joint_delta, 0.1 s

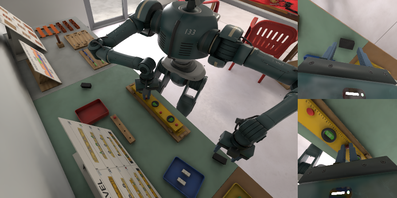R joints 71 20 -84 119 -106 97 51, 314 -16 55, -1 1 -100, 71 -70 -1, 12. L joints 109 86 -120 111 -93 80 29, 364 433 62, 0 0 -100, -7 100 0, 63. Torso joints 367. Base. Camera 763 296 707, -53 -35 -77, -60 80 5

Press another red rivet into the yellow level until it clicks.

R494501493496491494496494 L500498500498501500500500 B500500500
